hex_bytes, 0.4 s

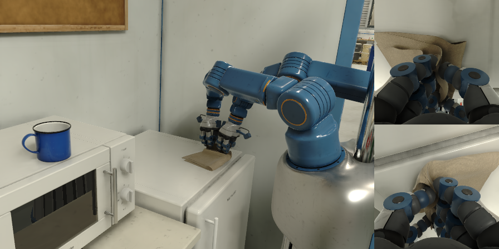R 182 520 1315, -27 96 -3, -67 -21 -71, 0, tips 0 -13 113, 17 4 117, -16 4 118. L 123 521 1377, -6 97 -23, 70 21 68, 0, tips 0 13 114, 14 -7 116, -16 -6 119. Camera 1426, 1 31 95, 100 -5 0

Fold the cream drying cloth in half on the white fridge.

79A85B75A800800800FFF80080080080080080080080080082F7A3745800800800FFF800800800800800800800800800
